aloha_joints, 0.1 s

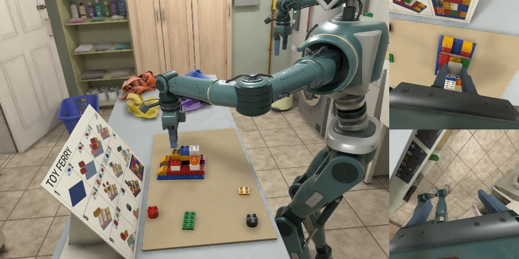R joints -12 118 19 122 -64 80 -142, 346 -333 249, 0 0 -100, 0 -100 0, 110. L joints 90 75 -94 89 -90 85 -137, 446 467 123, 0 -1 -100, 48 -88 1, 31. Torso joints 431. Base. Camera -108 1189 644, 48 -74 -47, -85 -52 -5
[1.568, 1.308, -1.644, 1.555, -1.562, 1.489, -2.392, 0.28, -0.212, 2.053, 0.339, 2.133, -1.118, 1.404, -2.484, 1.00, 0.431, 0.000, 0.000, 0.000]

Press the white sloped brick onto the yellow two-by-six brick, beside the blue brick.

[1.529, 1.289, -1.650, 1.500, -1.521, 1.462, -2.424, 0.19, -0.213, 2.054, 0.340, 2.133, -1.118, 1.403, -2.484, 1.00, 0.431, 0.000, 0.000, 0.000]
